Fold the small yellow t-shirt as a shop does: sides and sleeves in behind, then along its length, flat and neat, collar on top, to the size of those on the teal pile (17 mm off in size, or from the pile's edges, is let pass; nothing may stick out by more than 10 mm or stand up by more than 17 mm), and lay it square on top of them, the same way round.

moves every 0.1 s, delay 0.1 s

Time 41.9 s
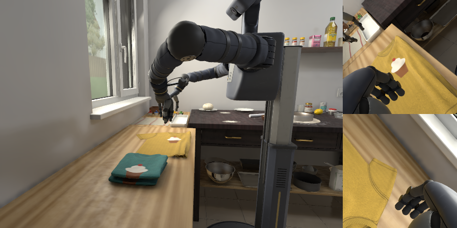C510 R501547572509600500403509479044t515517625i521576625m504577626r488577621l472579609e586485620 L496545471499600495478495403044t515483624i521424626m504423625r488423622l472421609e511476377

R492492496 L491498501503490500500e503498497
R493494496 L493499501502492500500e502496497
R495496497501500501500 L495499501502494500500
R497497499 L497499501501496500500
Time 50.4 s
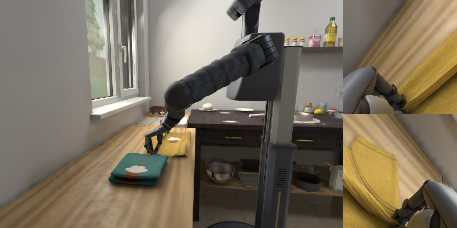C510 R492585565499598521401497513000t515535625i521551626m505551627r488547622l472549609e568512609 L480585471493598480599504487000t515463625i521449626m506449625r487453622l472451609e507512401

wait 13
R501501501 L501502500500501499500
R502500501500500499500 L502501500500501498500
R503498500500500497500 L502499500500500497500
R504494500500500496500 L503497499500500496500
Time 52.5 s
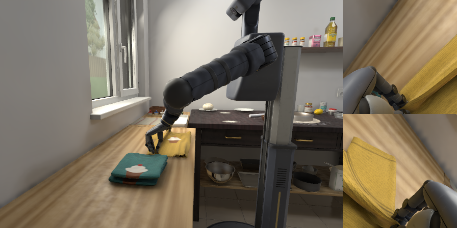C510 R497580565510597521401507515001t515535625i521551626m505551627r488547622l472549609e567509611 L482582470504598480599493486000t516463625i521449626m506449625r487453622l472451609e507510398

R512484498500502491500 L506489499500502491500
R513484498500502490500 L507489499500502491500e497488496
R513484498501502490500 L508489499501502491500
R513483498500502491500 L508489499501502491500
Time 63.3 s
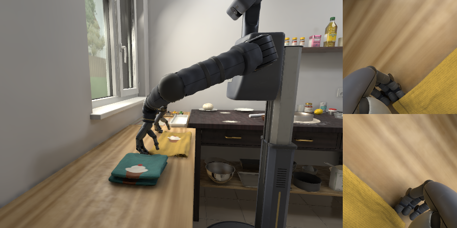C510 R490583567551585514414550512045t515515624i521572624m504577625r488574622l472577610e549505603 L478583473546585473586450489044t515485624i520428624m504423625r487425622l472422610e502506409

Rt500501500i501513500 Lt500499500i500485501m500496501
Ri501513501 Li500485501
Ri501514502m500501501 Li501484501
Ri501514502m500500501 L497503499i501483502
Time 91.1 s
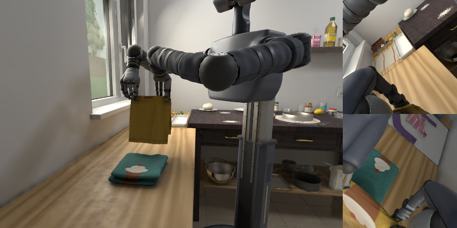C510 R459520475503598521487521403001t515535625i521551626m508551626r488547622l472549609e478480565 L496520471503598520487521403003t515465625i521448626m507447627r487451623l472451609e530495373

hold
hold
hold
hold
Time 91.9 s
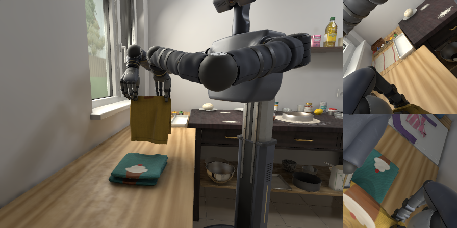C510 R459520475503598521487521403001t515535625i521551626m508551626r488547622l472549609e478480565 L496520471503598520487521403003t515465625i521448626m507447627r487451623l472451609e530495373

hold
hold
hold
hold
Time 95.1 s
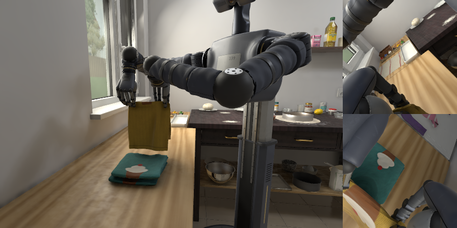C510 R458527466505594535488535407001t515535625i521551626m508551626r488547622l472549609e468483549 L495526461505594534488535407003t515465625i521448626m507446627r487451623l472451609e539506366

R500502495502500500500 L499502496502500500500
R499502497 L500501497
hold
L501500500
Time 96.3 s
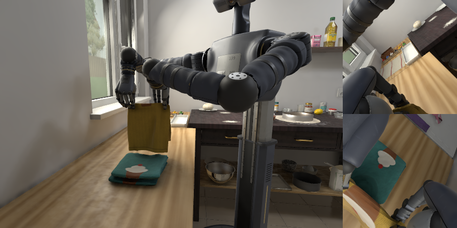C510 R458528464505593537488538408001t515535625i521550626m508551626r488547622l472549609e466483546 L495527460505593536488537408003t515465625i521448626m507446627r487451623l472451609e540508366

hold
hold
hold
hold
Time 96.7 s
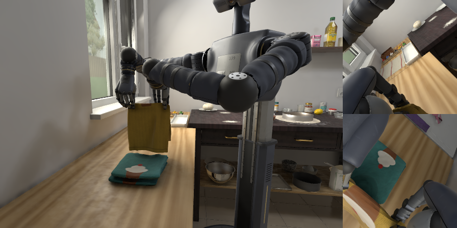C510 R458528464505593537488538408001t515535625i521550626m508551626r488547622l472549609e466483546 L495527460505593536488537408003t515465625i521448626m507446627r487451623l472451609e540508366

hold
hold
hold
L500500500501500500500
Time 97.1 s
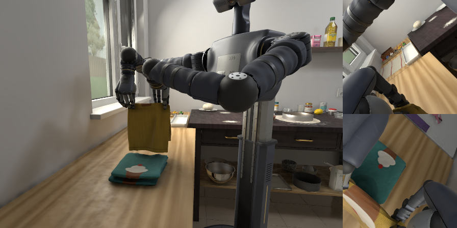C510 R458528464505593537488538408001t515535625i521550626m508551626r488547622l472549609e466483546 L495527460505593536488537408003t515465625i521448626m507446627r487451623l472451609e540508366

hold
L500500499
R500502499 L500501499
R500504499 L500504499
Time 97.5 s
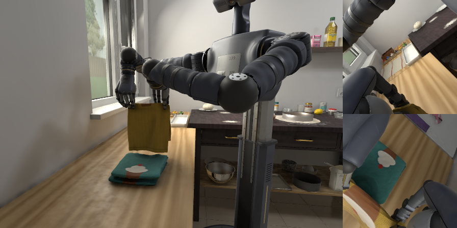C510 R458528464505593537488538408001t515535625i521550626m508551626r488547622l472549609e466483546 L495527460505593537488538408003t515465625i521448626m507446627r487451623l472451609e541508366

R500506498501500500500 L500506498501500500500
R500506497 L500507496
R500506495501500499500 L500506494501500500500
R499505491502500499500 L500505491501500500500
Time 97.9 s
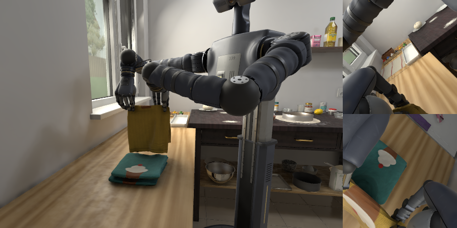C510 R458531463505592538488539409001t515535625i521550626m508551626r488547622l472549609e466484545 L495530458505592538488539409003t515465625i521448626m507446627r487451623l472451609e542510365

R499504488 L499504488501500500500
R499503484 L498503485501500500500
R498503483 L498502483
R498504483501500500500 L499503483501500499500e507499492
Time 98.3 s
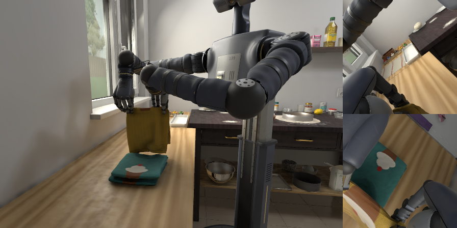C510 R457533456506592540488540409001t515535625i521550626m508551626r488547622l472549609e463485538 L494531452505592539488540409003t515465625i521448626m507446627r487451623l472451609e545511363

R499505484 L499505484
R499506485 L499506485501500500500
R498507486501500500500 L499507486
R499508487 L499509486
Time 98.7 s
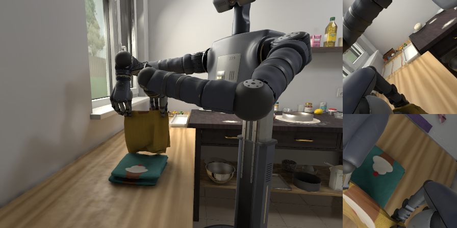C510 R456535450506591541488542410001t515535625i521550626m508551626r488547622l472549609e461487531 L493534446506591541488541410003t515465625i521448626m507446627r487451623l472451609e548512361

R499509487 L499509486
R499509486 L499509486501500500500
R498509487 L499510487
R498509487501499501500 L499510487
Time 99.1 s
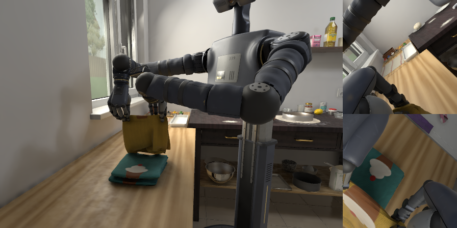C510 R455539444506591541488542410001t515535625i521550626m508551626r488547622l472549609e460489525 L493538440506591542489542410003t515465625i521448626m507446627r487451623l472451609e551514359

R498510487e498500486 L498510487
R499510487501500500500 L498510487
R499510488 L499510488501500500500
R499510488 L499510488
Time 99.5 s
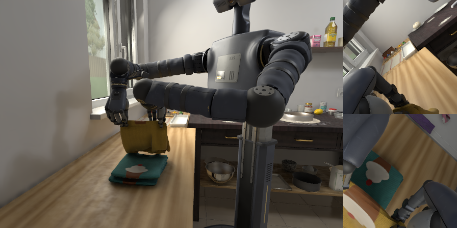C510 R455544439506590543488543411001t515535625i521550626m508551626r488547622l472549609e460490519 L492542434506590542489543410003t515465625i521448626m507446627r487451623l472451609e553515359

R499510489 L499510489
R499509490 L499509490
R499508491 L500508491
R499507493501500500500 L500507493
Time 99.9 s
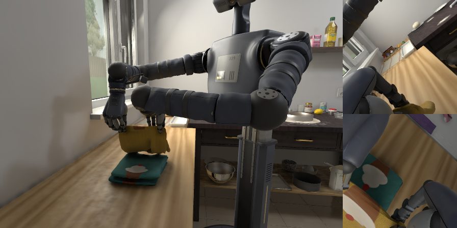C510 R454548434506590543488543411001t515535625i521550626m508551626r488547622l472549609e460492514 L491546430506590543489543410003t515465625i521448626m507446627r487451623l472451609e554517358

R499505495 L500506495
R500503497 L499504497
R500502498 L500502498501500500500
L500501499
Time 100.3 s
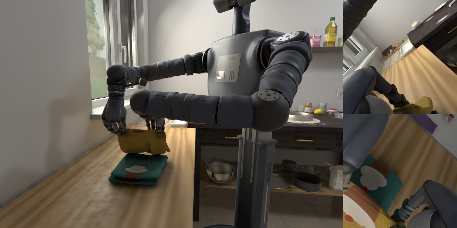C510 R454549432506590544488544411001t515535625i521550626m508551626r488547622l472549609e460493512 L491548428506590543489544411003t515465625i521448626m507446627r487451623l472451609e555517358

hold
R500500500
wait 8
R500501499 L500500499
R500502498 L500501498
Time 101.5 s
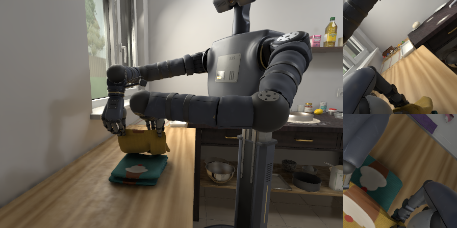C510 R454550432506590544488544411001t515535625i521550626m508551626r488547622l472549609e460493512 L491548428506590543489544411003t515465625i521448626m507446627r487451623l472451609e555518359

R500504496 L500503495
R499505493501500500500 L500506492e501498498
R499508491 L499508490501500500500
R499510489501500500500 L499510488
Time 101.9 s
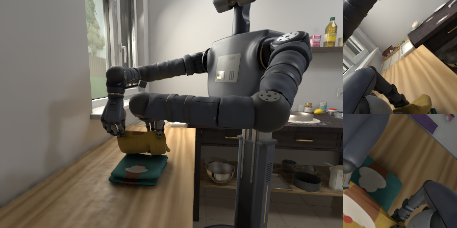C510 R454551430506590544488545411001t515535625i521550626m508551626r488547622l472549609e460494509 L491550426506590544489544411003t515465625i521448626m507446627r487451623l472451609e555517358

R499511488 L499511488501500500500
R499511488501500500500 L499511487501500500500
R499512488 L499512487501500499500
R499512488501500500500 L499512488501500499500
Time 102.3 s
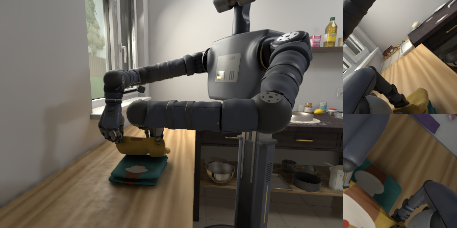C510 R453556425506589546488546412001t515535625i521550626m508551626r488547622l472549609e461496502 L490555420506589545489546412003t515465625i521448626m507446627r487451623l472451609e556519359

R498512489 L499512488501500500500
R499512489501499500500 L499513488
R499513489 L499513488501500500500
R499513489501500500500 L499513488
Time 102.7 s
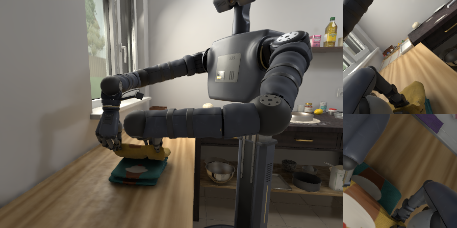C510 R453562420506588547489547413001t515535625i521550626m508551626r488547622l472549609e463499496 L490561415507588546489547412003t515465625i521447626m507446627r487451623l472451609e556520360

R499513489 L499514488
R499513489501500500500 L499514489501500500500
R499514490 L499513490
R499513491501500500500 L500513491501500500500
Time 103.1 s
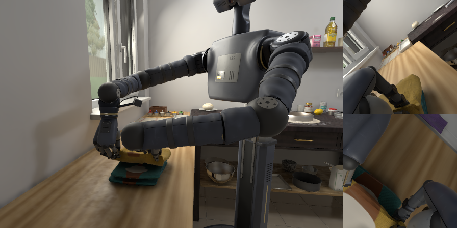C510 R452567415507587548489549413001t515535625i521550626m508551626r488547622l472549609e465501489 L489566410507587548489548413003t515465625i521447626m507446627r487451623l472451609e555522361

R499511493 L500511493
R499508495501500500500 L500508494501500500500
R500505497 L499505496
R500503498 L499503498
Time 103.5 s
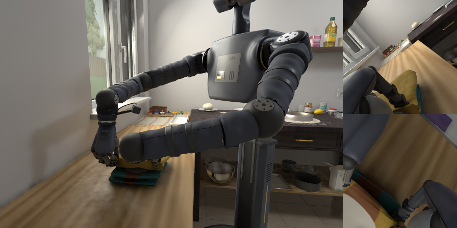C510 R452572413507587549489550414001t515535625i521550626m508551626r488547622l472549609e467503485 L489571407507587549489550414003t515465625i521448626m507446627r487451623l472451609e554523363

hold
hold
hold
R500500499 L500501499
R500501499
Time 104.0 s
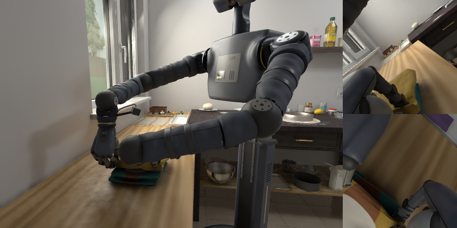C510 R452572412507587549489550414001t515535625i521550626m508551626r488547622l472549609e467503485 L489571407507587549489550414003t515465625i521448626m507446627r487451623l472451609e554523363

R499502498 L500502498
R499503497 L500503497
R499503496 L499503497
R499504495 L499504497
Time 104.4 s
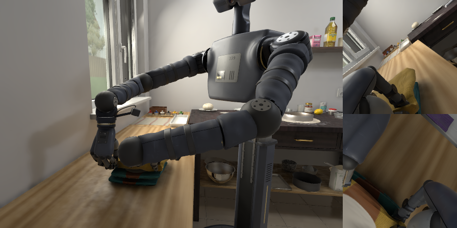C510 R451573411507587549489550414001t515535625i521550626m508551626r488547622l472549609e468504483 L489572406507587549489550414003t515465625i521448626m507446627r487451623l472451609e553523364

R499504495 L499504496
R499503496 L499504497
R499503497 L499503498
L500502498r502507496
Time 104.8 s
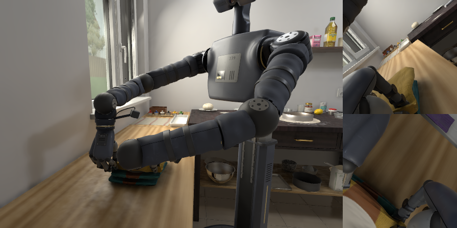C510 R451574410507587550489550414001t515535625i521550626m509552626r488547622l472549609e469504481 L488573405507587549489550414003t515465625i521447626m507446627r487450623l472451609e552523365

L500502498
hold
hold
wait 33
Rt504536483i498481491m496489495r499502500l500502500 Lt505464483i498521490m498512493r500502498l500497500
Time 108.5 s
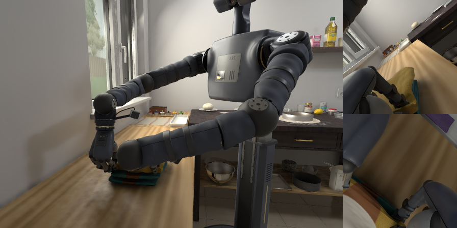C510 R451575409507587550489550414001t515535625i521550626m509552626r488547622l472549609e469504481 L488573405507587549489550414003t515465625i521447626m507446627r488452622l472451609e552523365

Rt502517493i499500499m496501498r500508500l498510501 Lt502483493i500503499m497500497r499490501l498489501
Rt500493499i500518501m497517500r499526502l499521501 Lt501507499i500484501m497489499r499480501l499478501
Rt501484500i500518500m500523501r500524500l499523500 Lt500516500i499481500m498485499r500478501l500478500
Rt501481500i500522499m500521500r500517499l501513499 Lt500520500i499480497m499485498r501485499
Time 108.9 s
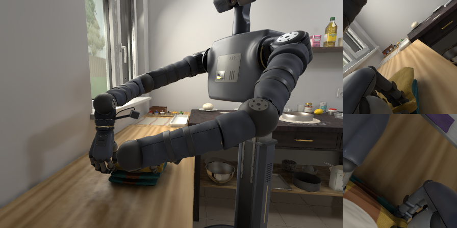C510 R451574409507587549489550414016t515530624i521559625m504563625r487569623l471568611e469504481 L488574405507587549489550414019t515469624i521435627m505436626r487434623l471432610e553523365

Ri500521499m500515500l501508499 Lt500513500i500489497m499488499r501491498l501492499
Rt500496500i501520499m500505499l502504499 Lt500504500i500496499m500494500l501496499
Ri501519501m500499500 Li500500501m500498501
Ri501517501l501502500 Li500501501r500499500
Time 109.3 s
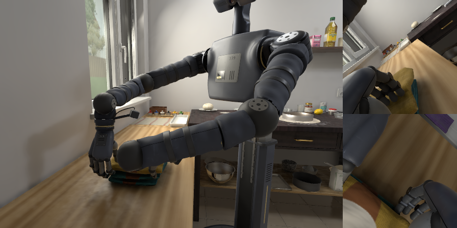C510 R451575409507587549489550414045t515518624i521579624m504577625r487574622l472576609e469504481 L488574405507587549489550414041t515481624i521424625m504425625r488425621l472424609e553523365

R500501499t500501500i500499501m500498500l500501500
R500499499i500492501 L500499499
R500498499i500491501 L500498499
R500498498 L500498498
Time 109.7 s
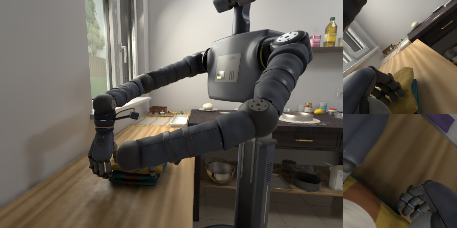C510 R451575409507587549489550414042t515519624i521577625m504575625r487575622l472577609e469504480 L488573404507587549489550414041t515481624i521425626m504426625r488425621l472423609e553522364

R500498498i500497500 L500499498
R500498498 L500499498
R500498498 L500498499
R500498497 L500498498e499496497
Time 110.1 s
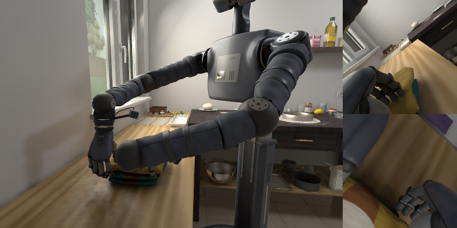C510 R451574408507587549489550414041t515519624i521574625m504575625r487575622l472577609e470504479 L488573404507587549489550414041t515481624i521425626m504425625r488425621l472423609e553522364

R499496495499500500500 L500497497
R499494494 L499495495499500500500
R499492494498500500500 L499493494
R499489495497500501500e496492501 L499491494498500500500
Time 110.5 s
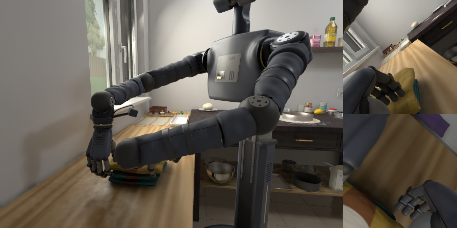C510 R450572405507587548489548413041t515519624i521574625m504575625r487575622l472577609e470503478 L488571402507587548489549413041t515481624i521425626m504425625r488425621l472423609e552520363

R499487497497500501500 L500490495497500500500
R500485500496500500500 L500489495497500501500
R500484504495501500500 L499489496497500501500
R498481508495501501500 L498488497495500500500
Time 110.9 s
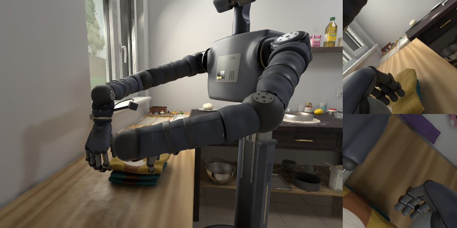C510 R450566405506590543488543410041t515519624i521574625m504575625r487575622l472577609e467500482 L487566399506589544488545411041t515481624i521425626m504425625r488425621l472423609e553518360

R497480513494501501500 L497487499494499500500
R497480517494501501500 L496486499494499501500
R498480519494501500500 L495486499493499501500
R498480520493501500500 L494485500492499501500
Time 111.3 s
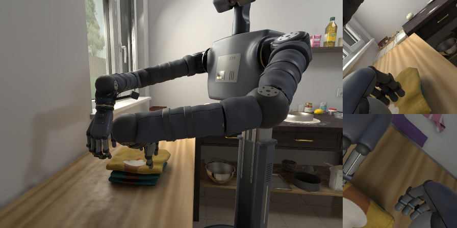C510 R449557411505594534486535407041t515519624i521574625m504575625r487575622l472577609e463498495 L486561398505593536489536407041t515481624i521425626m504425625r488425621l472423609e554514357

R498481520493502501500 L494485500492499501500
R498483521494502501500 L493484501493499501500
R498484521494502500500 L493485502493498501500e494487496
R499485522494502500500 L492485502493498501500e495485496
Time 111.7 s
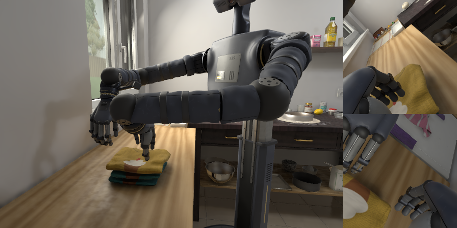C510 R448549420504597524483525405041t515519624i521574625m504575625r487575622l472577609e461496510 L482554398503597525491525404041t515481624i521425626m504425625r488425621l472423609e552509355

R500485524495502501500 L493485502493498500500
R499485526495501501500 L492484503494498500500
R499485527495502501500e503493537 L491484504494498501500
R500485529494502501500e505493537 L490484505494498501500
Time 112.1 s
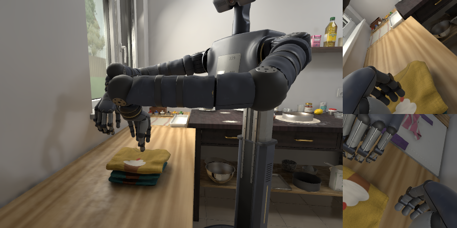C510 R448543430503599516480516403041t515519624i521574625m504575625r487575622l472577609e461494525 L479548399502599515494515401041t515481624i521425626m504425625r488425621l472423609e549504355

R500486530494502501500e507493537 L490484505495498500500
R500487532495502501500 L489483505495498500500
R501487533495502501500 L489483505494498500500
R501488532495502500500 L489484506494497500500
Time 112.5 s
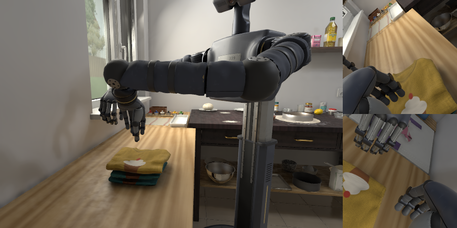C510 R448537444501600508477508403041t515519624i521574625m504575625r487575622l472577609e466491542 L474541401501600507496507400041t515481624i521425626m504425625r488425621l472423609e545498356

R501490531495502500500 L489485506495497500500
R501492527496502501500 L491487505496498501500
R501494521497502501500 L493489504497498501500
R501496515 L495493503
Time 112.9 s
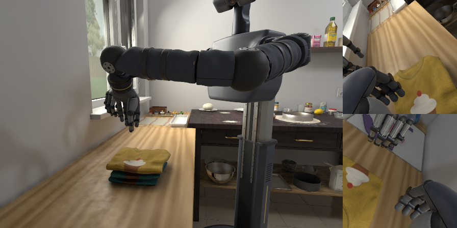C510 R448533455500600501474501403041t515519624i521574625m504575625r487575622l472577609e472488555 L470535403500600501500501400041t515481624i521425626m504425625r488425621l472423609e541494358

R500497510499501500500 L496496501499499500500
R500498505 L497498500
L499499500
hold
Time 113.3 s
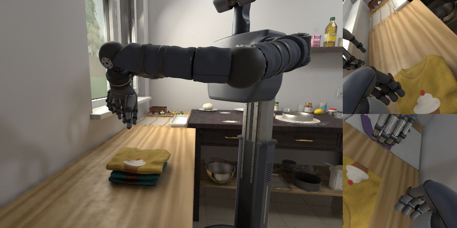C510 R448533458500600500473500404041t515519624i521574625m504575625r487575622l472577609e474488558 L469534403500600500501500400041t515481624i521425626m504425625r488425621l472423609e540493359

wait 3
Rt500499500i500502500m500502500r500502500l500502500 Lt500502500i500498500m500498500r500498500l500498500
R502501499500501500500 L501500499
R504501499500503501500m500501500 L502500498i500499500
R506502498500505501500t500499500 L503499497
